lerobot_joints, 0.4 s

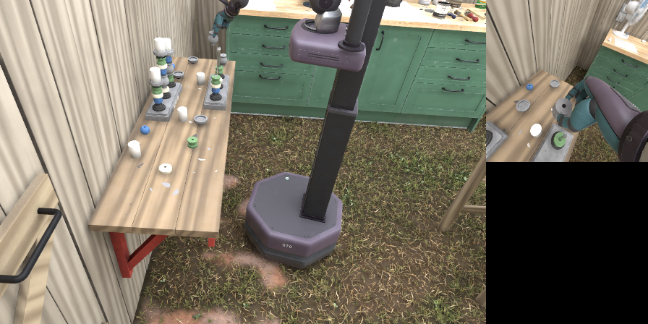R joints -7 52 -34 113 -14 -20 83, 547 -203 1043, 38 16 -91, 39 -92 0, 23, tips 15 20 124, 14 71 125, 6 44 63, -10 42 57, -21 41 52. Torso joints 890. Base. Camera 32 1362 1625, 16 -75 -64, -97 -25 6
{"j1.pos": -6.8, "j2.pos": 51.7, "j3.pos": -33.7, "j4.pos": 113.4, "j5.pos": -13.5, "j6.pos": -19.9, "j7.pos": 83.1, "grip.pos": 24, "thumb_x.pos": 14.8, "thumb_y.pos": 20.0, "thumb_z.pos": 123.9, "index_x.pos": 14.4, "index_y.pos": 70.8, "index_z.pos": 125.0, "middle_x.pos": 6.4, "middle_y.pos": 44.3, "middle_z.pos": 63.0, "ring_x.pos": -10.1, "ring_y.pos": 41.9, "ring_z.pos": 56.6, "little_x.pos": -21.4, "little_y.pos": 40.7, "little_z.pos": 51.5, "t1.pos": 890.2, "forward.pos": 0.0, "left.pos": 0.0, "turn_left.pos": 0.0}

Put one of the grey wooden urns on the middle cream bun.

{"j1.pos": -25.3, "j2.pos": 39.6, "j3.pos": -43.9, "j4.pos": 129.6, "j5.pos": -8.5, "j6.pos": -18.3, "j7.pos": 81.6, "grip.pos": 8, "thumb_x.pos": 15.9, "thumb_y.pos": 34.2, "thumb_z.pos": 121.1, "index_x.pos": 16.8, "index_y.pos": 57.5, "index_z.pos": 121.6, "middle_x.pos": 6.4, "middle_y.pos": 45.5, "middle_z.pos": 62.7, "ring_x.pos": -10.5, "ring_y.pos": 42.2, "ring_z.pos": 56.3, "little_x.pos": -21.5, "little_y.pos": 41.8, "little_z.pos": 50.5, "t1.pos": 888.9, "forward.pos": 0.0, "left.pos": 0.0, "turn_left.pos": 0.0}
